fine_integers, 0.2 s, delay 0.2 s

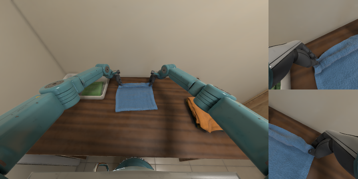R 668 -128 826, -19 35 -92, 98 0 -21, 0, tips 16 40 124, 21 54 125, 4 54 124. L 677 113 824, -19 -36 -91, -98 0 21, 0, tips 15 -38 125, 21 -51 126, 4 -51 126. Base. Head 0 49. Camera 149 0 1353, 66 0 -75, 0 -100 0
66840,-12776,82645,-19709,-19004,-1521,0,1592,3970,12362,2051,5390,12501,412,5415,12381,67690,11262,82426,19726,-18931,1545,0,1465,-3758,12546,2055,-5075,12569,436,-5134,12576,0,0,0,-7,8495

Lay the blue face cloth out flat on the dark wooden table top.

67974,-12705,82621,-20063,-19859,-2958,0,1547,3771,12310,2060,5705,12450,410,5873,12485,68842,11223,82481,20105,-19846,3071,0,1563,-4143,12340,2095,-5258,12461,432,-5431,12518,2,-1,0,12,8501
